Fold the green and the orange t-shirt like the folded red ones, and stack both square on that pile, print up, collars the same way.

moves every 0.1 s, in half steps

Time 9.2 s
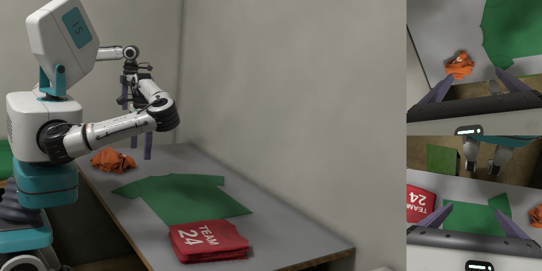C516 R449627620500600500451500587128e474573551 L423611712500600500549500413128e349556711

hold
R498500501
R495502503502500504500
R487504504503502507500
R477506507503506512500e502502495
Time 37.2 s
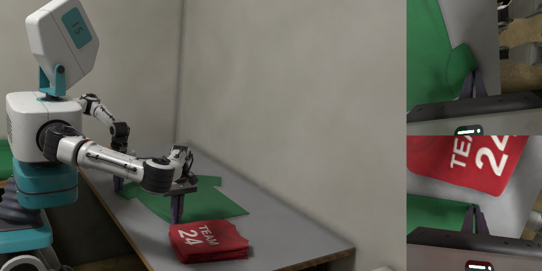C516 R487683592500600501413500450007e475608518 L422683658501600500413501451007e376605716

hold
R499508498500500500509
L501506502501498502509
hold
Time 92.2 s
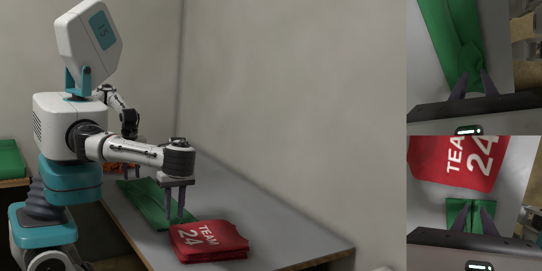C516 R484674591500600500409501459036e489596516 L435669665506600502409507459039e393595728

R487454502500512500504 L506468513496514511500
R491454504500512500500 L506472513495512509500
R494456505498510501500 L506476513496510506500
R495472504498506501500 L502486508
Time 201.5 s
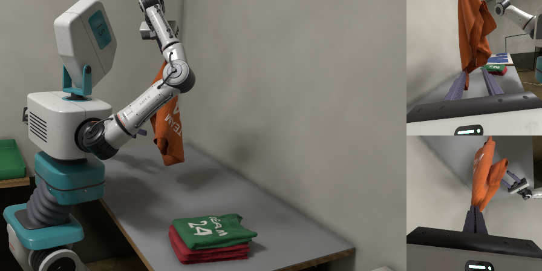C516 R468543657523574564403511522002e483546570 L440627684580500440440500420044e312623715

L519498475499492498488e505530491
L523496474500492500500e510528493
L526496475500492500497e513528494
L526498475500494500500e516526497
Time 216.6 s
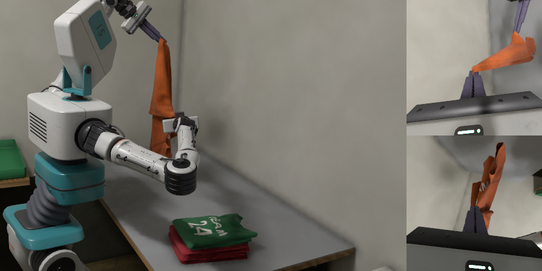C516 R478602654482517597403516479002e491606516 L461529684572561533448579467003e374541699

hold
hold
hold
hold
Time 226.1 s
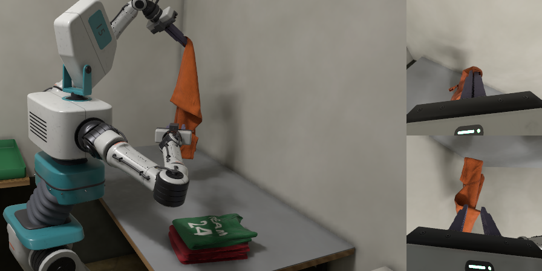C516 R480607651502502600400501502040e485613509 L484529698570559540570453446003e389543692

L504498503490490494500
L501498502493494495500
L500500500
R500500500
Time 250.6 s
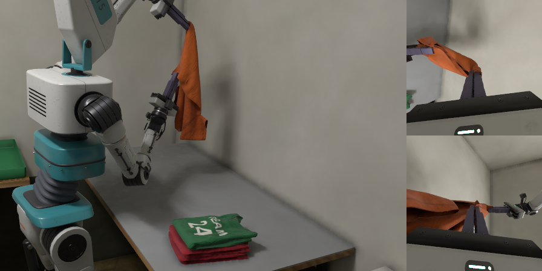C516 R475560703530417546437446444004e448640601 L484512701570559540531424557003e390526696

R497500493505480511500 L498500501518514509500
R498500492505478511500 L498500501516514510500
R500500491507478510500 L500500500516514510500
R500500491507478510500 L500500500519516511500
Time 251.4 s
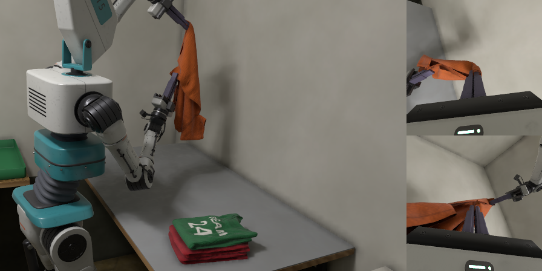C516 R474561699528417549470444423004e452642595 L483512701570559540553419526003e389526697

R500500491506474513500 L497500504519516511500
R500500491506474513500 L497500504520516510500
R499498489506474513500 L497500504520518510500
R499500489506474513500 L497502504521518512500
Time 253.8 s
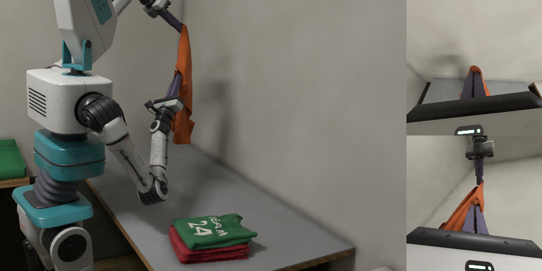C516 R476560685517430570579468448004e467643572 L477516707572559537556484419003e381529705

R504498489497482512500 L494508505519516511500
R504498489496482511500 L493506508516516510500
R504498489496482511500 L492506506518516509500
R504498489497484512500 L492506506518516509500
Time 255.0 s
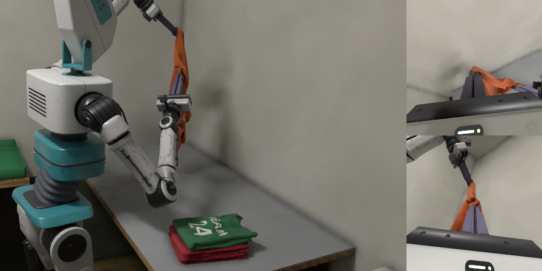C516 R479559679507439579597486480004e475639561 L473520710571561535527523406003e376532710

hold
R500500500
hold
hold
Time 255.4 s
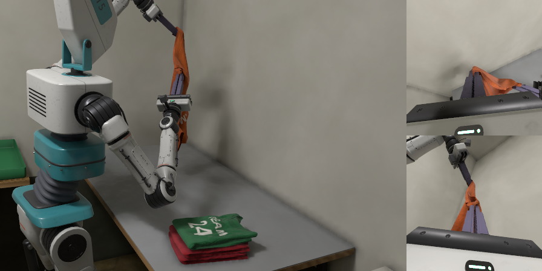C516 R479559679507439579597486480004e474640562 L473520710571560536527523407003e376532710

hold
hold
hold
hold
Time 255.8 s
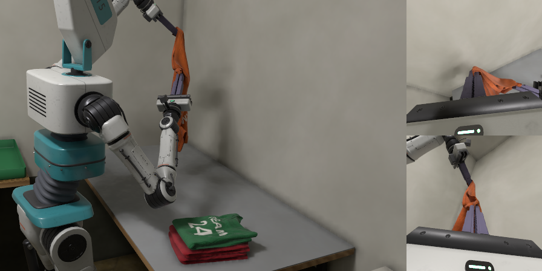C516 R479559679507439579597486480004e474640562 L473520710571560536527523407003e376532710

hold
R501498497496498502500 L498500501506506504500
R502498495492496502500 L495502504512512506500
R505500493490496503500 L496502506513516505500e485502510
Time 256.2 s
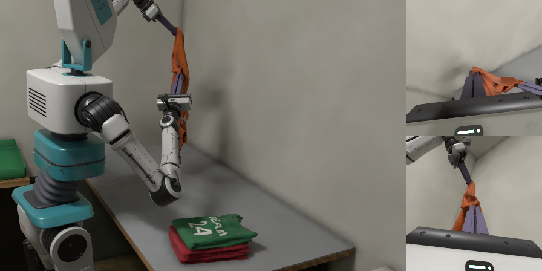C516 R479559678506441581597486482004e480635558 L473521711572560535523527407003e376532711

R506502495488496503500 L495504507516516506500
R504500494488494503500 L492504506516516506500
R505500493488494503500 L494508505514516507500
R505498493488496503500 L495508507515518508500
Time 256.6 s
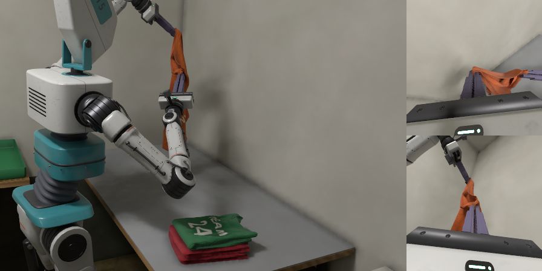C516 R480559677505449586598487487004e490624551 L471522712573560533510539408003e373533713

R505498493488496503500 L495506507517518507500
R504498494487494504500 L492506506519518507500
R503498492487494504500 L492508506519520507500
R505498491487494504500 L492510506517520507500
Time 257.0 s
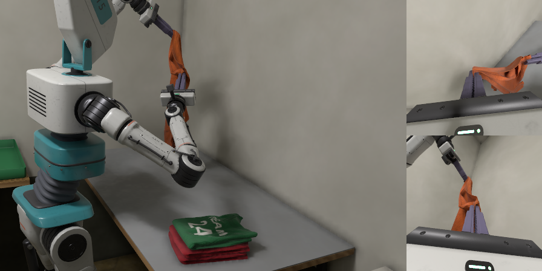C516 R481559675503457590599489492004e496611545 L470523714574559531495551414003e371536715

R505498493487494504500 L493512508520520508500
R505498491487494504500 L493512508520520508500
R505498491487494504500 L490514507520520508500
R505498493485494505500 L490514507520520508500
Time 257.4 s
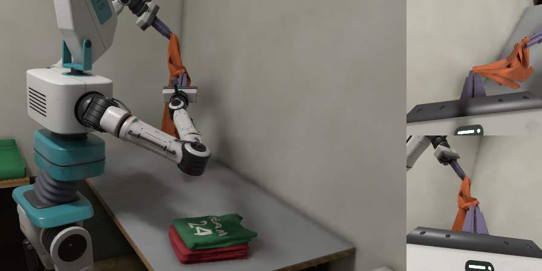C516 R482558674500467594600492497004e499600539 L468526715575560528479562424003e368538718

R505496493485494505500e508432476 L491514509520520508500
R503496492487494504500e506432471 L491514509520522508500
R505496491487494504500 L490516507520522508500
R503496492484492503500 L490516507520520508500
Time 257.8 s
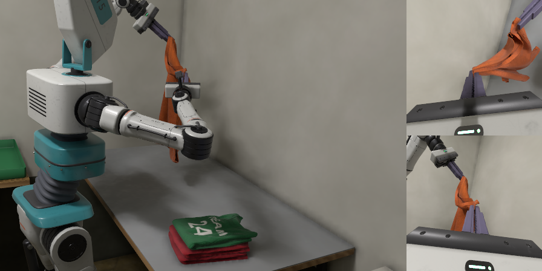C516 R483558672497477597600495502004e500586534 L466530717575561525463570439003e365541720

R505498491484494503500 L490516507520520508500
R506496490485494505500 L490516507520522508500
R506496488486494502500 L489516510520522508500
R505496491484496494500 L489518510512516506500
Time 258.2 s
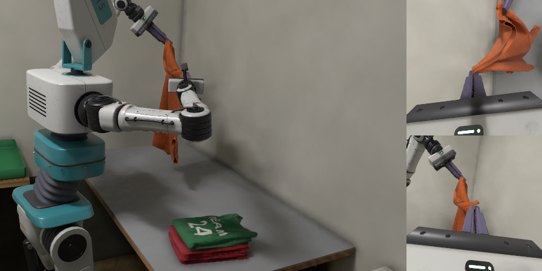C516 R484557670493488599600499507004e499571529 L464533719575562522450575457003e363544722

R505496493483500488500 L490518507504508503500
R505496491481500483500 L490518507496504502500e481510507
R505496491479500479500 L489520505494504501500
R507496492481502478500 L487520506493504499500
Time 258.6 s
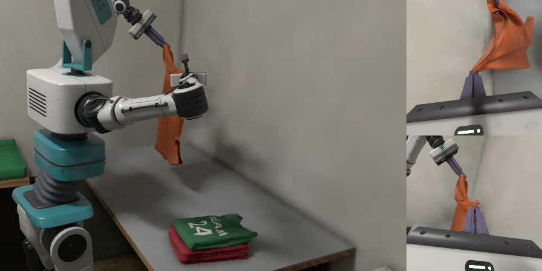C516 R485556668492503600599488509004e493554526 L462537720575563518447574459003e359547724

R507496492481502478500 L488522508494504501500
R506494490481502478500 L488524508494502501500
R508494489481502478500e466444498 L489524505494502501500
R507494492482500480500 L489522505496504500500
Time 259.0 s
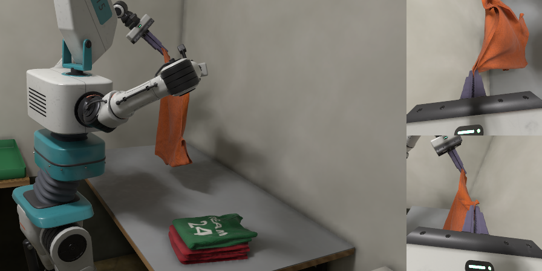C516 R487555666495518598596473510004e486539525 L459542722576564513447572456003e355551726

R508496494482502480500 L492522506496504500500
R507494492482502482500e473462504 L490524507494502501500
R505492491482500482500e479474503 L487522506494502501500
R507494492485500483500e484480503 L489522505496502500500
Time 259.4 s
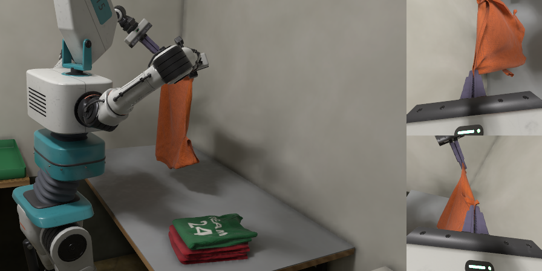C516 R489554664499531595591462514004e480532526 L457547723576564509446571454003e352556727

R507496492485502483500e488484503 L491522504496504500500
R505496493485502483500e494488505 L491522504494504501500
R504494494487502486500e495490504 L491520504496502500500
R505496496491500491500 L495512503
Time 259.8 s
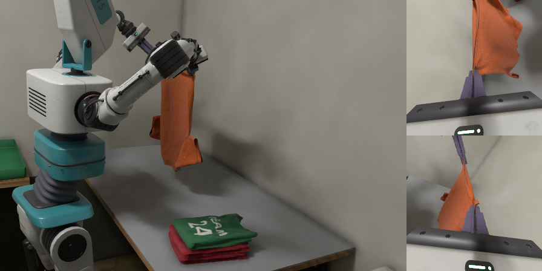C516 R490553663504541591586453517004e479529527 L455552724576564505445569453003e348559728

L498504501498500501500
hold
hold
hold
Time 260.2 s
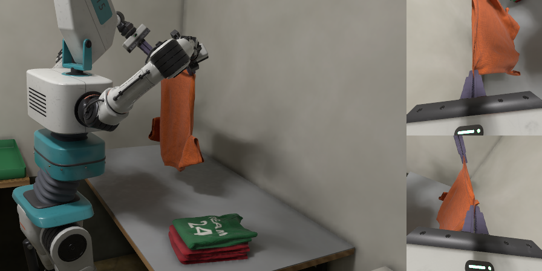C516 R490553662504542590585451519004e479529527 L455553724576565505445569452003e348559728

hold
hold
hold
hold
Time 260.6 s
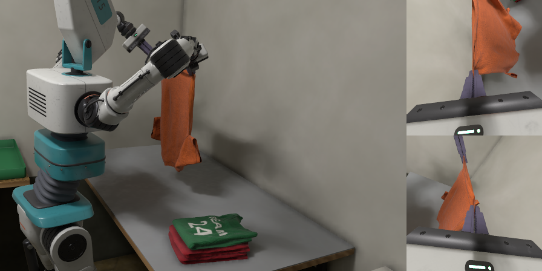C516 R490553662504542590585451519004e479529527 L455553724576565505445569452003e348559728

hold
hold
hold
hold
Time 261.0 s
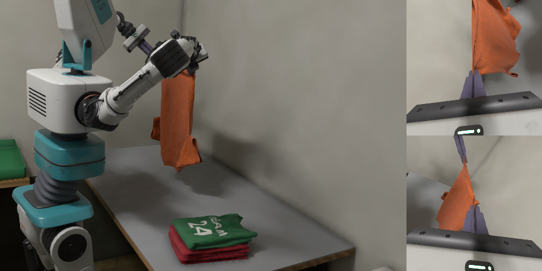C516 R490553662504542590585451519004e479529527 L455553724576565505445569452003e348559728

hold
hold
hold
hold
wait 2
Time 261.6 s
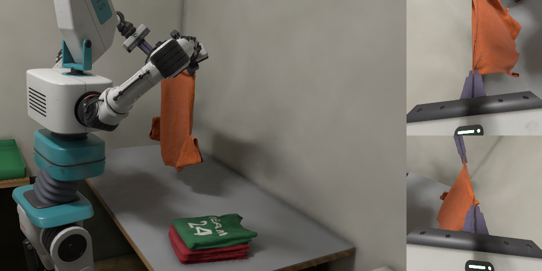C516 R490553662504542590585451519004e479529527 L455553724576565505445569452003e348559728

hold
hold
hold
hold
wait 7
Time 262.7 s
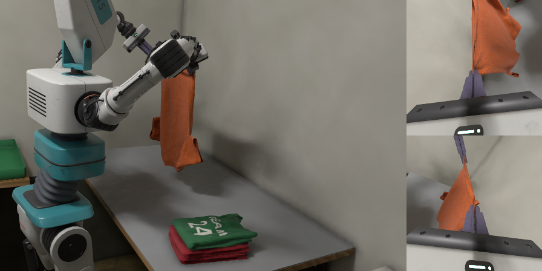C516 R490553662504542590585451519004e479529527 L455553724576565505445569452003e348559728

R510498497496502497500 L497498488494496501500
R522498494493502495500 L492498475488494503500
R528496493490502494500e510506506 L491496467487492504500
R530498492490502494500e512508507 L492496464484490503500
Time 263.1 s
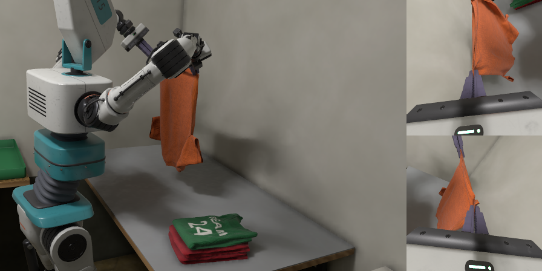C516 R495552662507547588584449520004e480529528 L453552719575566504447563444003e348558728

R530498492489502492500e511508508 L494498463482490504500
R530496492489502492500e511508510 L493496461482490504500
R531496492489502492500e512508512 L492496460483490506500
R531496492489502492500e512506512 L494498459481488507500
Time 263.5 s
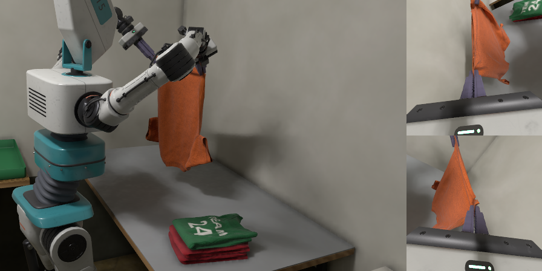C516 R501552660511553584581446524004e482531530 L452551710572569501450553432003e350556727

R531496490489502492500e513506514 L495498456480488505500
R531496490487502491500e511506515 L495496456480488505500
R531496490487504491500e512506516 L495496456480488505500
R531496490487504491500e510502515 L497496453478488506500
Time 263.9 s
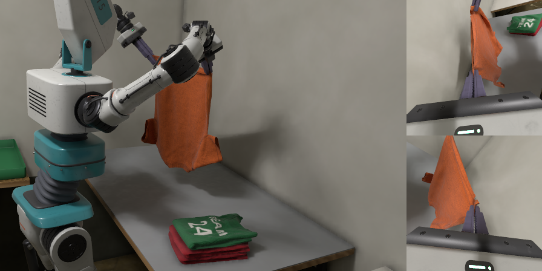C516 R508551658516560579578444527004e485533534 L451551700570572497455541420003e353553726

R532498487487504491500 L499496452478488506500
R532498487487502491500 L499498452478488506500
R529496486489502490500 L500498449478488504500
R527496487489504492500 L501496446476490505500
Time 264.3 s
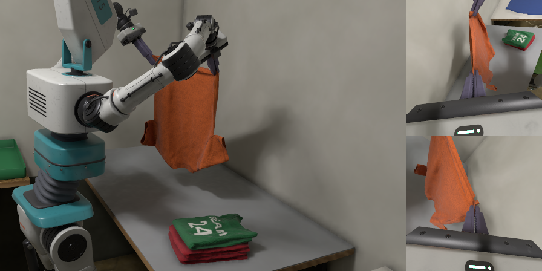C516 R514550655521566573575441532004e486531537 L451550689567573492462525411003e356550725

R529496486488504493500 L503496445476492505500
R531496485488504493500 L504496443474492506500
R529498486488504493500 L506496442474492506500e518486491
R528498484488502493500 L506494439474492506500e515484490
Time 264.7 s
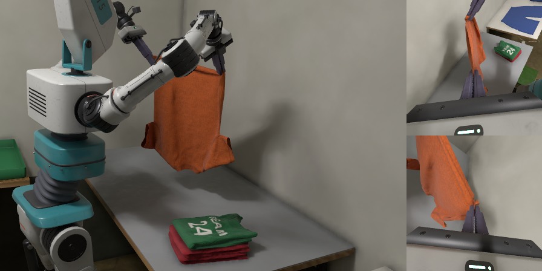C516 R520550652525571566573441535004e485529540 L453550677565574482467506406003e361547723

R528496484488502493500 L508494438474490506500
R530498484488504493500 L510496438474490506500
R528498484488504493500 L510496438474492506500
R525498483488504493500 L511494435474492506500
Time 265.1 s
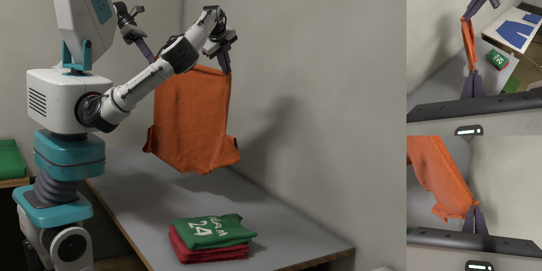C516 R525549649529575559570441540004e484528543 L455549663563573473474487404003e366544721

R525498483488504493500 L512494437474492506500
R525496483488504493500 L514494436473492504500
R524498484488504493500e490486511 L515494438473492504500
R523498483489504492500e491488509 L515496439474492506500
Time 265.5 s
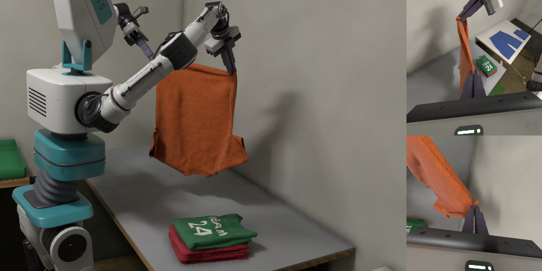C516 R530548645534579551569442544004e483525546 L459548650562570464482468407003e372543719

R521496483490502494500e494490510 L517496439475492508500e520488486
R519496484490502494500e496492511 L517494439477492507500e524488484
R517496485490504494500e498496510 L518494440477492509500e528490484
R517498485491504495500e503500510 L519496442476494509500e530494484
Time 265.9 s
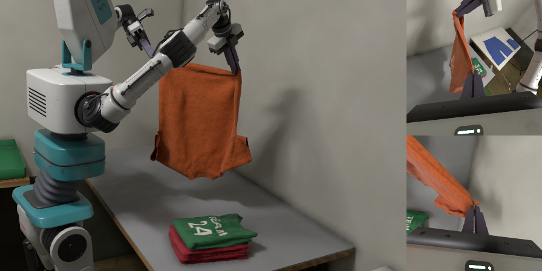C516 R533547642537581545568443547004e482524548 L463548637560567456491451413003e378540715

R515498486491504495500e504502509 L519496442477494509500
R515498486493504495500 L521496441477494509500
R515496486494502496500 L521496441477494509500
R514496487492502497500 L520496444478494510500
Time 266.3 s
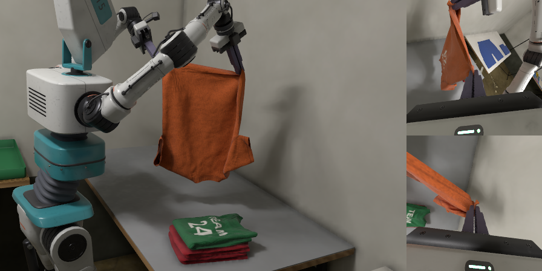C516 R537547638540583540567444549004e483524549 L467547624557564448499438422003e385538711

R512498488492502497500 L521496446480494509500
R512498488493504495500 L521494446479494508500
R512498488493504495500 L521494446479494508500
R512496488492502497500 L520496448479494508500
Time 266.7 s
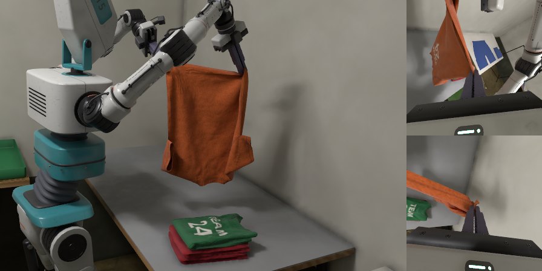C516 R539546636543584534567445550004e482523551 L472546613556560442507427432003e391537706

R510498489492502497500 L521496450481494507500e521494479
R510498489494502496500 L521496452481496507500e520494477
R507498488494502496500 L521496452481496507500e522498476
R508498489495502498500 L520496455484494508500e523500478
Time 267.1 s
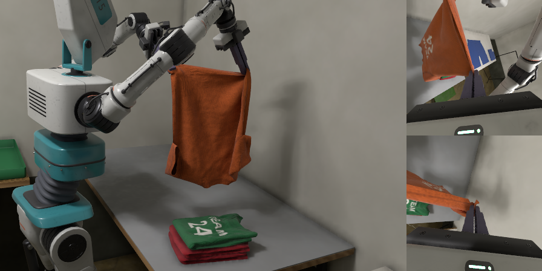C516 R541546633545585529567447552004e482523553 L476546603554555437515420442003e396537701

R507498492495502498500 L520496457484494508500e523500478
R506498490495502498500 L519496462485496505500e520500482
L513498476490498503500
R502498499499500498500
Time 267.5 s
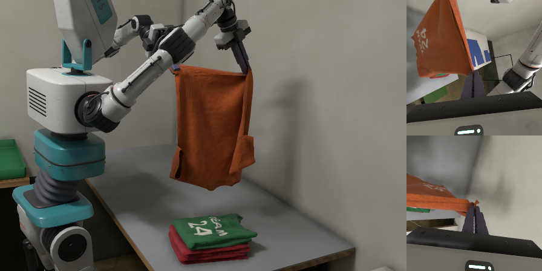C516 R542546631546585526567448553004e481522553 L480545596554552434519416450003e400536697

hold
hold
hold
hold
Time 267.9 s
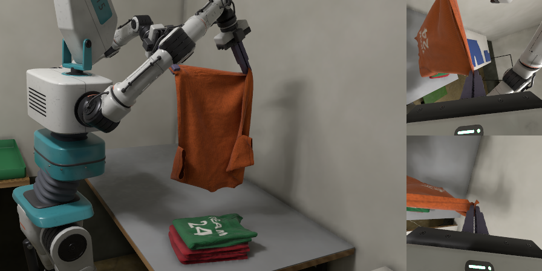C516 R542545631546585526566447553004e481522553 L480545596554552434519416450003e400536697

hold
hold
R500502500 L500502500
R500512500e499512498 L500512500e498512501
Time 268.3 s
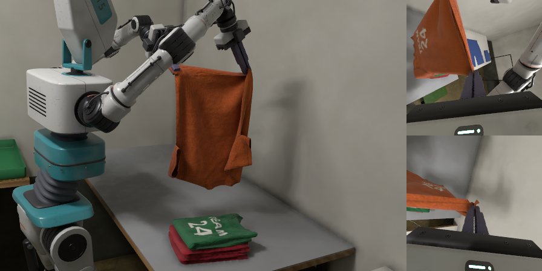C516 R542546631546585526566447553004e481522553 L480546596554552434519416449003e400536697

R500528500e500530500 L500528500e498528501
R502544499e501542497 L500542500e498542501
R503552501e502546495 L500550500e500546504
R500548500e502542495 L500548500e499544503
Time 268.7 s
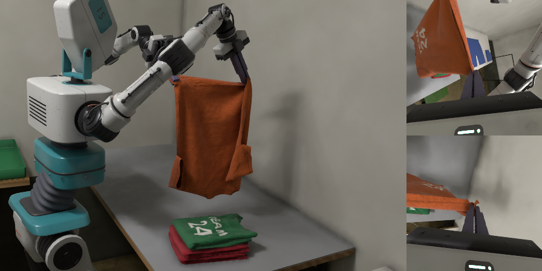C516 R542556631546585526566447553004e482530553 L480556596554552434519416449003e400544697

R500542500e501540497 L498540501e501542502
R500536500e500538500 L497536499e500538500
R501536502e499538503 L499536498e499536498
R500532500e497538504 L500532500e499536498
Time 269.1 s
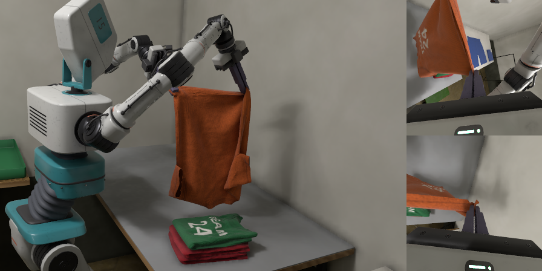C516 R542564631546585526566447553004e482539553 L480564596554552434519416449003e400553697

R500522500e496532506 L500522500e500532496
hold
hold
hold
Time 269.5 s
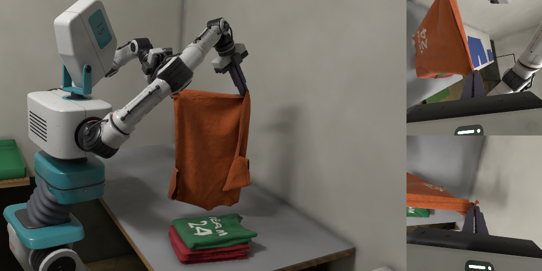C516 R542566631546585526566447553004e481543554 L480566596554552434519416449003e400557697

hold
hold
hold
hold
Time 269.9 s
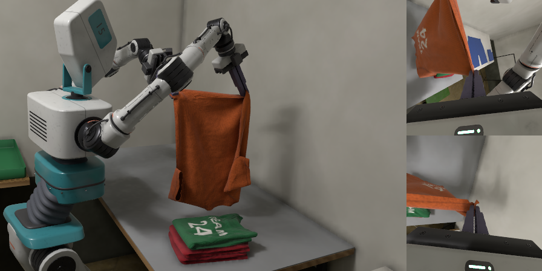C516 R542566631546585526566447553004e481543553 L480566596554552434519416449003e400557697

hold
hold
hold
hold
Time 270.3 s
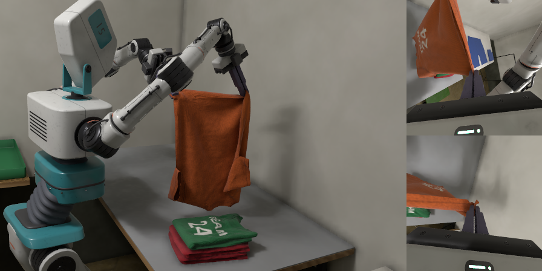C516 R542566631546585526566447553004e481543553 L480566596554552434519416449003e400557697

hold
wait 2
R498518505498498501500 L497516504501500502500
R496534511495498504500 L495534509
R497542512494496505500 L495542513503500501500
